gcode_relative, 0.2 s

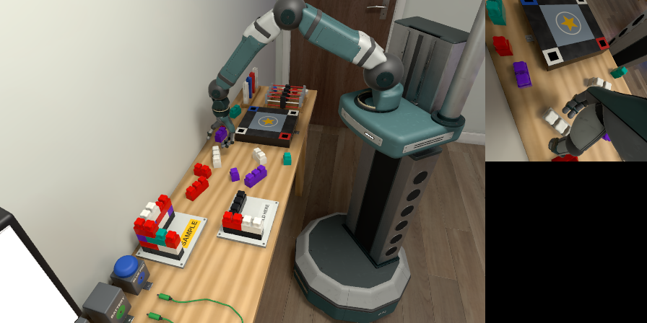R 545 -311 92, 59 -14 -80, -78 18 -60, 52, tips 15 13 124, 21 80 125, 4 81 125. Base. Camera 765 744 845, -23 -74 -63, -94 34 -6

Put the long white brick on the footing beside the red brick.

G91 G1 X0.4 Y0.4 Z-5.9 A0.0 B0.0 C0.0 S52.4
